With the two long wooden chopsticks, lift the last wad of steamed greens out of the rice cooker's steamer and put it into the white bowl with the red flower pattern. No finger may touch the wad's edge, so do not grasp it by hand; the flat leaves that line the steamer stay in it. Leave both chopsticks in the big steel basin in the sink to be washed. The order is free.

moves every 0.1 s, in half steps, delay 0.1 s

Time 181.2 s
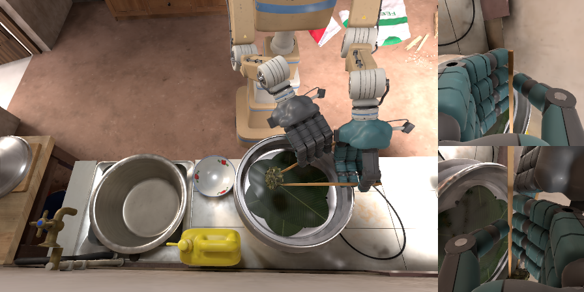C565 R560666320543553427514416448001t500484680i543511683m514511683r486511683l457511683e516679437 L592666297508566426490426433002t500515680i543487683m514487683r486487683l457487683e613653419

R521496510494494499500 L524496518502494502500
R521496510494494499500 L524496516504492500500
R519496510494496497500 L524496516504492500500
R519498510494496497500 L524496518504494500500
R521498510494494499500 L526496518504494500500
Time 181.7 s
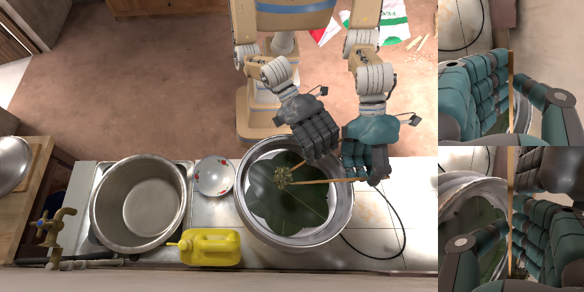C565 R565666322547547426514413453001t500484680i543511683m514511683r486511683l457511683e519682440 L598666301513569428495428430002t500515680i543487683m514487683r486487683l457487683e616656420

R521496510494494499500 L524494516502494502500
R519498510494494497500 L524496516502494502500
R519498510494494497500 L524496516504494500500
R519496510494496497500 L522496518504494500500
R519496510494496497500 L522496518504492502500
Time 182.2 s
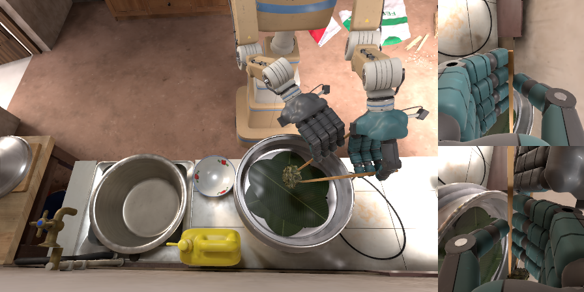C565 R571667324552542426514410459001t500484680i543511683m514511683r486511683l457511683e522684443 L605665305516571432500431428002t500515680i543487683m514487683r486487683l457487683e618657420

R517498510496494496500 L522498516504492502500
R517498509496494496500 L521496514502494500500
R517498509496496498500 L519496514502496500500
R515498509496496498500 L515496513502496500500
R511496507496496498500 L511496513502496500500
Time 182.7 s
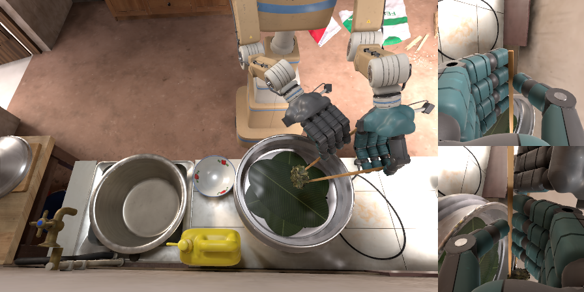C565 R576667326556537426514408464001t500484680i543511683m514511683r486511683l457511683e524686445 L611665309520573434504432426002t500515680i543487683m514487683r486487683l457487683e621658421

R507496505 L509496511502496500500
R504496504498498498500
hold
hold
hold
